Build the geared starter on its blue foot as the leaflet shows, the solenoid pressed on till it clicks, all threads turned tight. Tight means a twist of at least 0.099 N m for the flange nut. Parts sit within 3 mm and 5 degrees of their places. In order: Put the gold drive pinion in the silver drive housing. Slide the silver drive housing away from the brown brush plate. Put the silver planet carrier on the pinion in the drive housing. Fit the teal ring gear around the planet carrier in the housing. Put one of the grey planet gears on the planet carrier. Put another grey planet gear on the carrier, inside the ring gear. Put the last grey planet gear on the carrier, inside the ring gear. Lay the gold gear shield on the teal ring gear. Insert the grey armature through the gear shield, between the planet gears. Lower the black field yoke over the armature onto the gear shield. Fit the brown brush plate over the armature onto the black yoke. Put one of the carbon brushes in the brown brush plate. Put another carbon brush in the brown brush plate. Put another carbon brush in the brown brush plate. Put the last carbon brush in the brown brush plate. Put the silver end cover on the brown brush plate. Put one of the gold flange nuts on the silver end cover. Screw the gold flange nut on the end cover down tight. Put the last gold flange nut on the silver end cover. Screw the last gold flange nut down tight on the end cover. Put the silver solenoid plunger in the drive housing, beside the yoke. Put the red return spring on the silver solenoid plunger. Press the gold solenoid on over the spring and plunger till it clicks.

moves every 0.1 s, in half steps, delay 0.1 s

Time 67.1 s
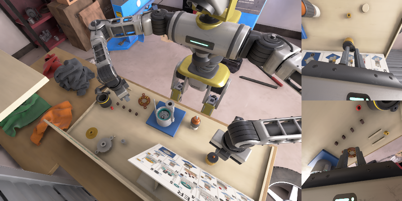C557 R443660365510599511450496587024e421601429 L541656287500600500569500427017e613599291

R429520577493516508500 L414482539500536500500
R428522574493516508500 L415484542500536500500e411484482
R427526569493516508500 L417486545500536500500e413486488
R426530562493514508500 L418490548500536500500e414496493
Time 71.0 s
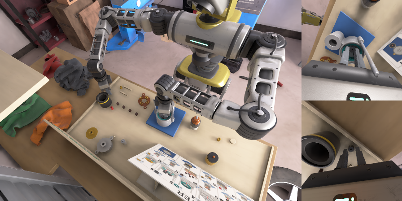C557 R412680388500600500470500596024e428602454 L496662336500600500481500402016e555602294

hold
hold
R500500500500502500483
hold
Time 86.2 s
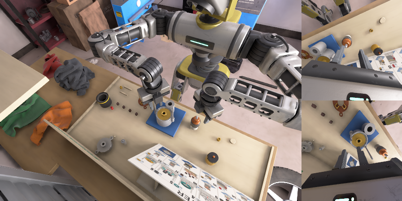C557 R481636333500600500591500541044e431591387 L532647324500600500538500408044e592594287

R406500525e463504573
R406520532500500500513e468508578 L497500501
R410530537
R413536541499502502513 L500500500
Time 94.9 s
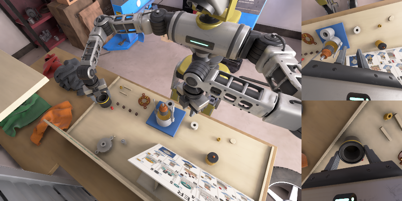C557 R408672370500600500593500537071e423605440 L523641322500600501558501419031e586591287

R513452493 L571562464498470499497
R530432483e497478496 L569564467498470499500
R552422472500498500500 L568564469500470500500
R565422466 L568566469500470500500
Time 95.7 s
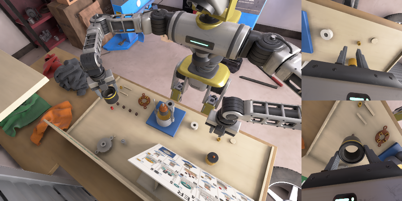C557 R431645359500600500592500539071e421598430 L551668309500600500587500452028e621604295

R580442464e498476446 L530524492500488500500
R581444465e502470439 L514512496
R584446465498498499500e506470437
R587450464 L500500500
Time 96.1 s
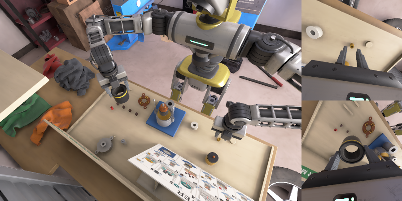C557 R447634352500600500592500539071e421594420 L555672308500600500590501456028e626605297

R588456467 L500498500
R590460466500498500500
R592464467
R593470465
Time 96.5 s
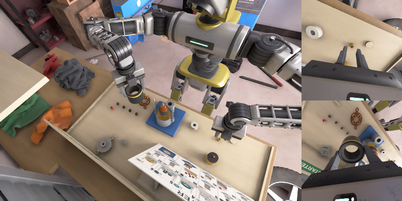C557 R469625343500600500591500540071e426587399 L555672308500600500590500456028e626605297

R594480468
R590492470e539478430
R581502474500498500500e539482439
R558508482e533492454
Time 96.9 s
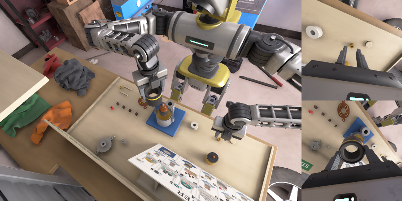C557 R488623337500600500591500541071e435582383 L555672308500600500590500456028e626604297

R538508489e520500472
R517502494e510500487
R505498498e501498498
hold
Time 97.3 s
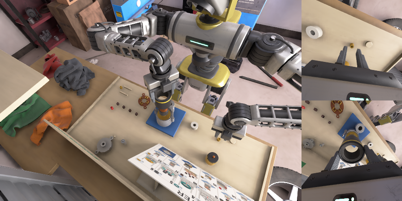C557 R493624335500600500591500541071e438582379 L555672308500600500590500456028e626605297

hold
hold
R500514500
R500532500
R499544502
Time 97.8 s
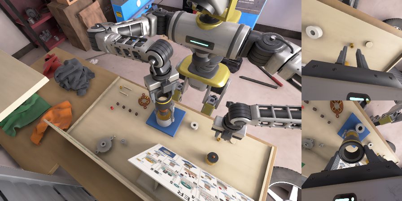C557 R493628335500600500591500541071e438584379 L555672308500600500590500456028e626605297

R499544502
R502536501
R502526501
R500518500
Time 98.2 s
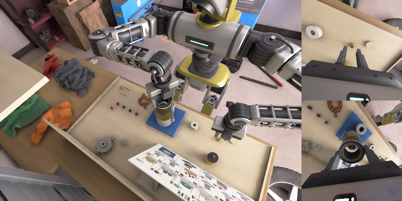C557 R493636335500600500591500541071e437588379 L555672308500600500590500456028e626605297

R498514499
hold
R502500501
hold
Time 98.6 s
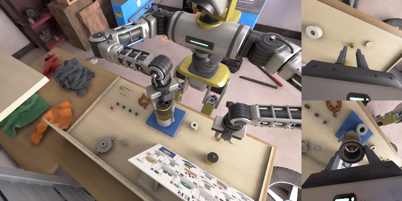C557 R493639335500600500591500541071e436590379 L555672308500600500590500456028e626605297

R500496500
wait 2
R500514500
R500534500
R500544500
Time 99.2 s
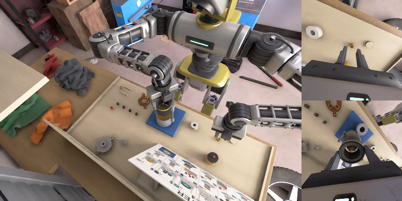C557 R493642335500600500591500541071e436592379 L555672308500600500590500456028e626605297

R500542500
R502534501
R502524501
R500510500e500502500
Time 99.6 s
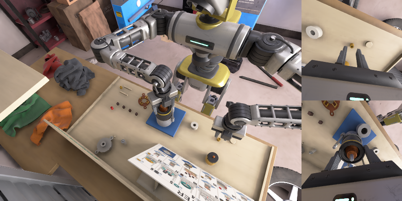C557 R493651335500600500591500541071e436597379 L555672308500600500590500456028e626605297

Re500498500
hold
R500498500
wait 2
R500502500500500500510
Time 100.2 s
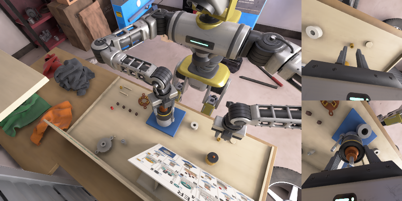C557 R493652335500600500591500541071e436597379 L555672308500600500590500456028e626604297

R500502500500500500508
R500500500
hold
R500488500
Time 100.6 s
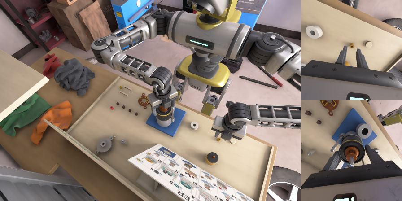C557 R493652335500600500591500541079e436597379 L555672308500600500590500456028e626604297

R500466500
R497452505500506500500
R490448513500516500500
R478454527500524500500e483470530
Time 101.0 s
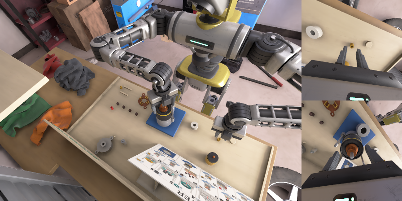C557 R493644336500600500592500538079e435592380 L555672308500600500590500456028e626604297

R465466542500532500500e473474549
R457482552500536500500
R454502554500536500500
R455520555500536500497
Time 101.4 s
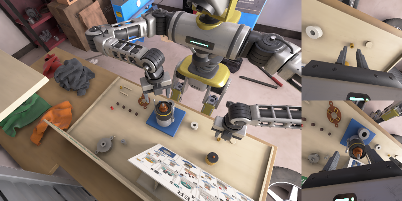C557 R486638344500600500598500518079e430589389 L555672308500600500590500456028e626605297

R459534553500536500500
R462544547502536501500
R465550542502536501500
R468554537500536500500
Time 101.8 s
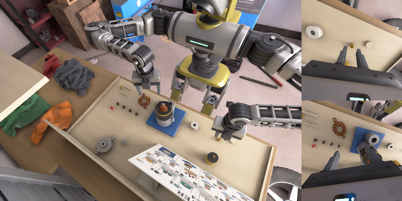C557 R476646356500600500599500487076e423595407 L555672308500600500590501456028e626605297

R471558536500536500500
R474562534500536500500
R476564530500534500500
R479564525500534500500
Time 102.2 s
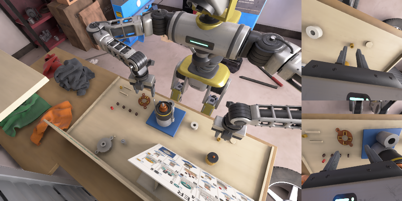C557 R471657363500600500593500463076e422600416 L555672308500600500590500456028e626605297

R481560521500532500500
R486548517500526500500e501512523
R490534513500518500500
R494520506500510500500
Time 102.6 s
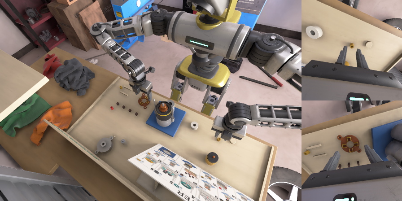C557 R466671368500600500581500441076e421605424 L555672308500600500590500456028e626605297

hold
hold
hold
R500518500500502500500
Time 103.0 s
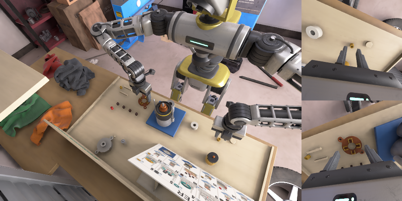C557 R466673369500600500579500439076e421606425 L555672308500600500590500456028e626605297

R498536499
R498538499
R500528500
R502516501
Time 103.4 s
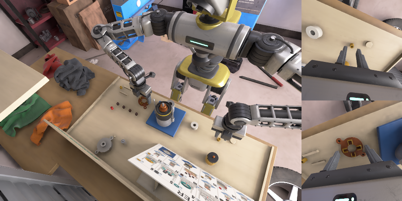C557 R465679369500600500579500438076e422608424 L555672308500600500590500456028e626605297

hold
hold
R500500500500500500490
hold
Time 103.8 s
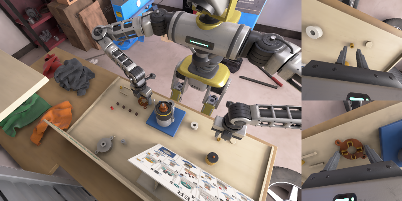C557 R466681369500600500579500438076e422609424 L555672308500600500590500456028e626605297

hold
hold
R500498500500500500481
hold
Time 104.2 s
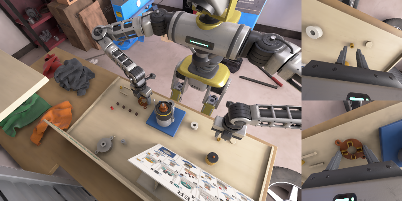C557 R466681369500600500579500438059e422609424 L555672308500600500590500456028e626605297

hold
hold
R500496500
R501476498500494500500
R504452497500488500500
